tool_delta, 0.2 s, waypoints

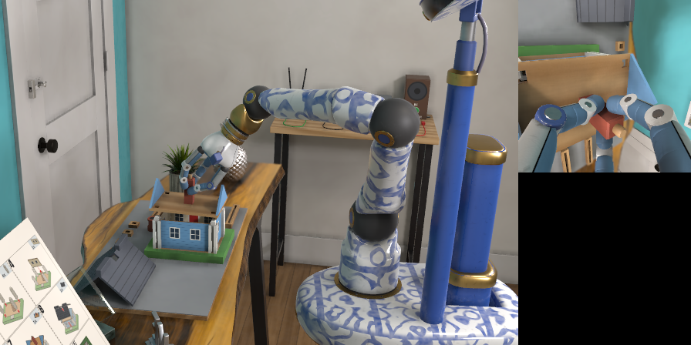R -140 578 1500, -61 79 -1, -65 -49 58, 16, tips 0 -9 148, 9 6 147, -24 14 145. Base. Camera 753, 1 34 94, 100 -3 0

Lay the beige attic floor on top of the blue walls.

R500500501500500500485t500502499i497501499m506497497 B500500500
